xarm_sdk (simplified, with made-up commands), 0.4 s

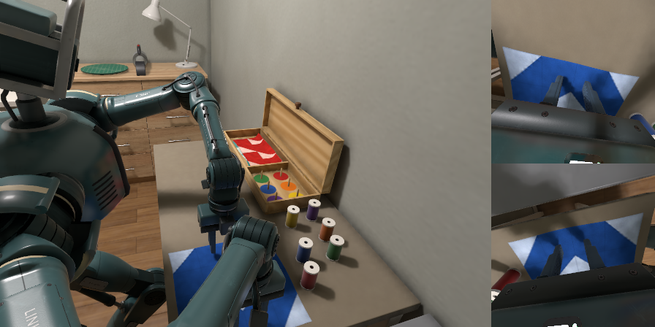R 369 -290 826, 0 0 -100, -100 -2 0, 40. L 365 -101 827, -1 0 -100, 100 1 -1, 39. Base. Camera 246 -585 1354, 28 82 -51, 95 -29 5
right.set_servo_cartesian([368.8, -290.0, 825.9, -179.9, 0.0, -88.6])
right.set_gripper_position(313)
left.set_servo_cartesian([364.6, -100.8, 826.7, -179.6, 0.1, 90.5])
left.set_gripper_position(298)
base.move(0.0, 0.0, 0.0)

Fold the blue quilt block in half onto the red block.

right.set_servo_cartesian([368.7, -288.6, 812.3, -179.9, 0.0, -88.6])
left.set_servo_cartesian([364.8, -99.1, 812.6, -179.7, 0.1, 90.5])
base.move(0.0, 0.1, 0.0)
